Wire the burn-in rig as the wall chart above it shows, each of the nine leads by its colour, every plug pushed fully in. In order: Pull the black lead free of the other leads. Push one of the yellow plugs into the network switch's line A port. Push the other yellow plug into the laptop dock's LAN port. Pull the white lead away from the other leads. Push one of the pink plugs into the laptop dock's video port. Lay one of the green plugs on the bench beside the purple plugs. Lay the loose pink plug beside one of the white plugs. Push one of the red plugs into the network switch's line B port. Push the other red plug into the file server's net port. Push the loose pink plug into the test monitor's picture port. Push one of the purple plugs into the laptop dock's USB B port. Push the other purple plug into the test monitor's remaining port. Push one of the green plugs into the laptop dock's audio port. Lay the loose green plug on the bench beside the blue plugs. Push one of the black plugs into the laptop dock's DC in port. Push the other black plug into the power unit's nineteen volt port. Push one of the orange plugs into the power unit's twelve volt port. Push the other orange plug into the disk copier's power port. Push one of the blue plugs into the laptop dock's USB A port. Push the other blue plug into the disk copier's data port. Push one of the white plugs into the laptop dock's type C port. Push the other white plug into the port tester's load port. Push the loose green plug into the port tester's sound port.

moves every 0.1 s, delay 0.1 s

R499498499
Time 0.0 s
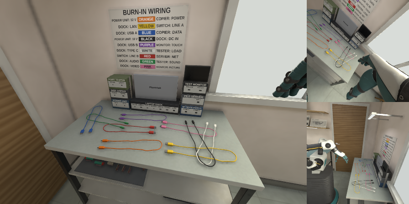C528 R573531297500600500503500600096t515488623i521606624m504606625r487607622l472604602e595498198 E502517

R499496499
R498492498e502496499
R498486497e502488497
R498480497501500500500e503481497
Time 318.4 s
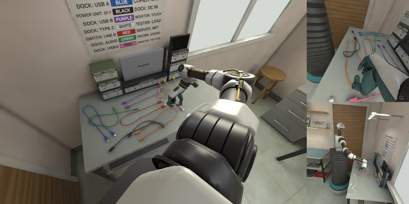C551 R536659364509590458402501481009t518530606i518564607m506543574r490540566l479539559e576576327 E450550

R456498462495502500500
R459499465497502500500
R465499469498503500500
R472498475498503501500
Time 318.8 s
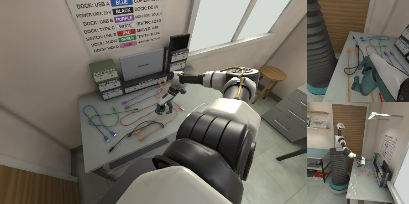C551 R518659348509587452401501483011t518528606i517566608m506543574r490540566l478539560e578573327 E450550

R480498482
R487499488500501501500
R493499494
hold
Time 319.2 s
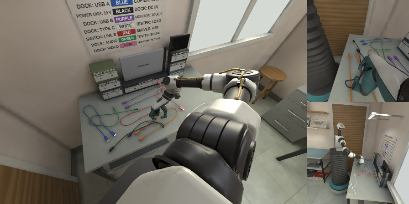C551 R510659341507587451401500485011t518528606i517566608m506543574r490540566l478539560e579574326 E450550

hold
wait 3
R500499500
R500500501
R500499500
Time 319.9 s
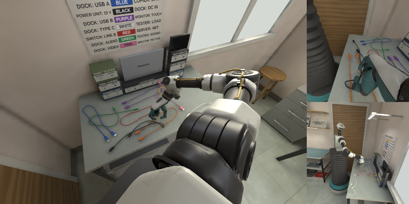C551 R510659342507587451401500486011t518528606i517566608m506543574r490540566l478539560e579574326 E450550

hold
hold
hold
B502502507
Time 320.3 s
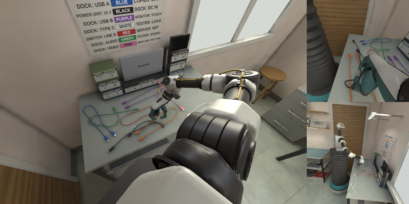C551 R510659342507587451401500486011t518528606i517566608m506543574r490540566l478539560e579574326 E450550

B505507521
B509512536
B512516549
B515519561
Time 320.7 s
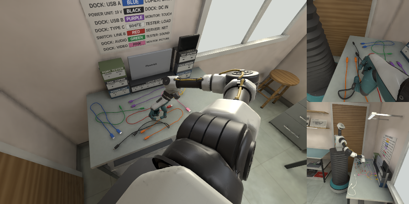C551 R509659342507587451401500486011t518528606i517566608m506543574r490540566l478539560e580574325 E450550

B517522569
B517523571
B516523571
B516522568
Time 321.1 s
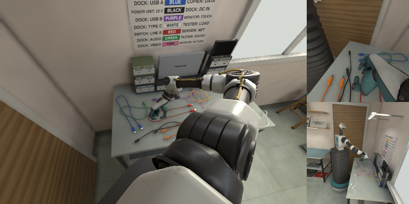C551 R510659341507587451401500486011t518528606i517566608m506543574r490540566l478539560e583574323 E450550

B514519558
B511515546
B508510533
B504505517
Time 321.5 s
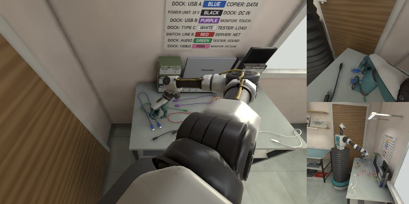C551 R511659342507587451401500486011t518528606i517566608m506543574r490540566l478539560e582574325 E450550

R502499499
hold
hold
hold
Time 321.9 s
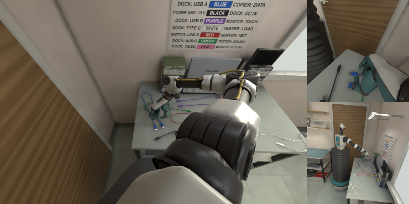C551 R511659342507587451401500486011t518528606i517566608m506543574r490540566l478539560e578575326 E450550

hold
hold
hold
hold
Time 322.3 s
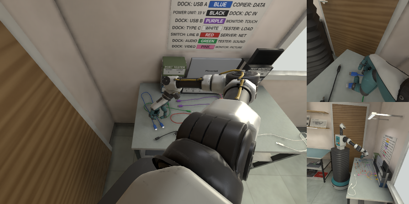C551 R510659342507587451401500486011t518528606i517566608m506543574r490540566l478539560e579575326 E450550

R506498501500497500500
R514498503500493499500
R525497506501488499500
R535497508501483499500
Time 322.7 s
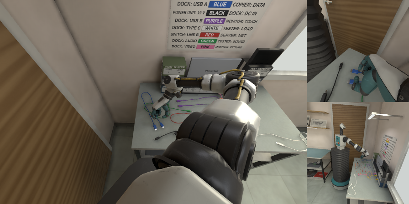C551 R515659343511587452402500479011t518528606i517566608m506543574r490540566l478539560e579575326 E450550

R545496510501479499500
R552495511501476499500
R556495512501474499500
R556495512500474498500
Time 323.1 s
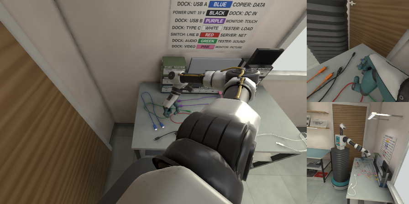C551 R535658348525588459414502450011t518528606i517566608m506543574r490540566l478539560e578573327 E450550

R556495512500475498500
R557495512500474499500
R557496512500474499500
R556498511499474499500
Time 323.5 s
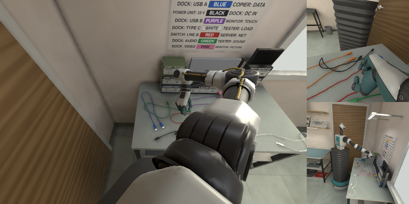C551 R556657354537588470434502425011t518528606i517566608m506543574r490540566l478539560e578574327 E450550

R557500511499473498500
R557502511499473498500
R556506510499473498500
R551511509499474499500
